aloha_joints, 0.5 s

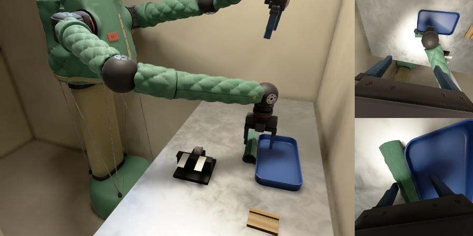R joints 81 30 -96 68 85 -77 -54, 965 -200 36, 0 0 -100, 100 7 0, 85. L joints 99 -5 -76 40 89 -115 46, 947 -143 453, -18 8 -98, -1 -100 -8, 110. Torso joints 751. Base. Camera 1059 -1034 579, -42 78 -47, 89 46 -4
[1.724, -0.087, -1.324, 0.689, 1.560, -2.009, 0.809, 1.00, 1.407, 0.517, -1.668, 1.193, 1.488, -1.345, -0.945, 0.77, 0.751, 0.000, 0.000, 0.000]

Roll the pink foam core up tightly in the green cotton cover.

[1.725, -0.088, -1.324, 0.689, 1.560, -2.009, 0.809, 1.00, 1.408, 0.569, -1.668, 1.298, 1.399, -1.250, -0.906, 0.77, 0.751, 0.000, 0.000, 0.000]
